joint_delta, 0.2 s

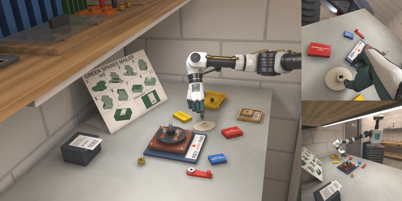R joints 17 67 67 101 -98 -79, 345 -559 936, -12 6 -99, 41 91 0, 27, tips 15 17 124, 15 76 126, 6 44 74, -10 40 66, -22 39 59. Torso joints 377. Base. Camera 795 572 1620, -17 -88 -45, -97 23 -8

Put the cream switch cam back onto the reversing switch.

R500475467473492459501t500500500i500500500m500500500l500500500 B500500500
